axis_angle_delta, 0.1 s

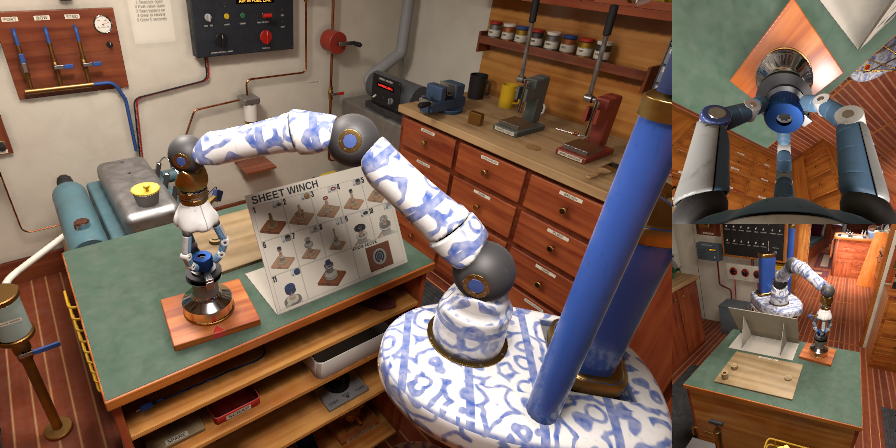R 649 -48 174, 1 -1 -100, -81 59 -2, 41, tips 0 -28 147, 25 14 148, -24 14 148. Base. Camera 212 721 793, 15 -84 -53, -98 -19 3

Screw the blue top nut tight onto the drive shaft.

position: 0.0 0.0 -0.1; rotation: 0.05 0.43 -0.90 0.1; gripper: 2.3; thumb: 0.0 2.4 -1.2; index: -3.0 -1.7 -1.9; middle: 2.9 -1.7 -1.9
base: 0.0 0.0 0.0
